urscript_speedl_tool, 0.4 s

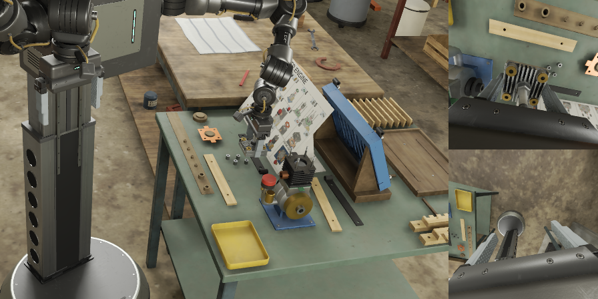R -208 696 1076, 0 100 0, -71 0 -70, 110. L 268 1145 1689, 0 100 0, -29 0 96, 73. Base. Camera 2086, 9 57 82, 99 -15 0

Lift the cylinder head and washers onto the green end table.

speedl(in_tool([0.000, 0.000, 0.000, 0.00, 0.00, 0.00]), a=5) # right
rq_move(0) # right
speedl(in_tool([0.001, -0.003, 0.127, 0.00, 0.00, 0.00]), a=5) # left
rq_move(108) # left
set_base([0.000, 0.000, 0.000])
